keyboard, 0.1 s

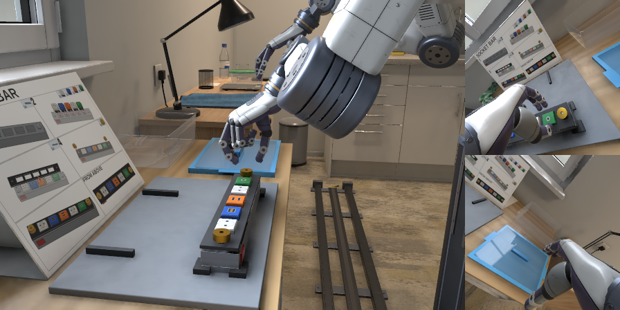R 133 132 1226, 0 100 0, -99 0 14, 96, tips 15 -12 123, 21 106 124, 4 106 125, -13 107 122, -28 104 102. L 30 257 856, 0 100 0, 100 0 5, 34, tips 16 -22 124, 24 -70 125, 7 -71 125, -10 -40 66, -22 -39 59. Base. Camera 368, 0 28 96, 100 0 0

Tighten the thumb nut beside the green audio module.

L> d1 f3 w7 q1
